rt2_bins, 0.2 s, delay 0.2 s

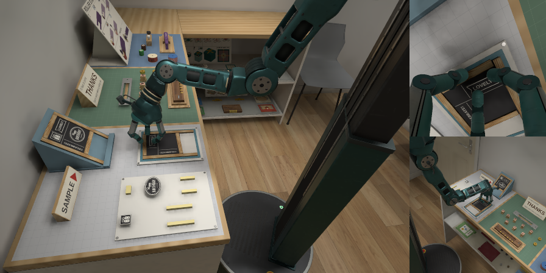R 505 170 880, 8 -1 -100, -50 -87 -4, 33, tips 0 -25 152, 21 12 153, -21 12 153. Base. Camera 152 683 1456, 21 -70 -68, -94 -35 7

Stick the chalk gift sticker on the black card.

0 117 160 136 129 131 143 199 128 128 128 128 128 128 130 127 127 128 128 128
